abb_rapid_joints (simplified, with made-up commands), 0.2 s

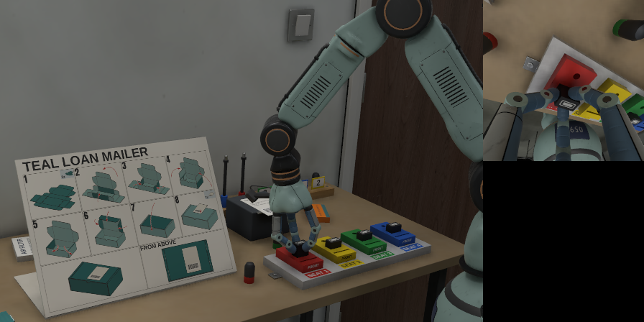R joints -15 20 117 -10 46 137, 341 78 62, -19 -13 -97, -40 -89 19, 16, tips 0 -15 144, 14 8 145, -15 8 145. Torso joints 205. Base. Camera -263 1409 702, 47 -83 -30, -86 -51 5
MoveAbsJ [-14.9,19.8,117.1,-9.6,46.0,137.4], v10, fine, tool0;
g_MoveTo 16.4;
Set_thumb [0.0,-14.7,144.4];
Set_index [14.1,8.3,145.5];
Set_middle [-15.5,8.4,145.4];
Set_torso [205.1];
Set_base [0.0,0.0,0.0];

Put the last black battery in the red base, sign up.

MoveAbsJ [-14.8,20.5,117.3,-9.8,45.1,137.5], v30, fine, tool0;
g_MoveTo 30.5;
Set_thumb [-0.5,12.9,125.7];
Set_index [-23.4,-11.7,110.0];
Set_middle [22.3,-10.5,113.0];
Set_base [0.1,0.2,0.0];
